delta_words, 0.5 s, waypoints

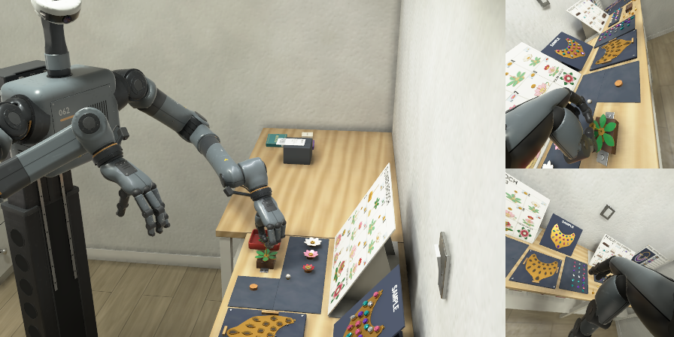R -251 611 1215, 0 100 0, 84 0 -55, 96, tips 17 -13 122, 29 106 123, 6 107 125, -18 107 121. L 28 910 1618, -1 100 1, -54 -1 84, 0, tips 17 -34 108, 25 -56 109, 6 -44 69, -13 -41 61. Base. Camera 967, -1 38 92, 100 2 0

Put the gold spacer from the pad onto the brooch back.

R right 0 L down 12 open 1t501498499i500503499m500500500r500500500 B500500500
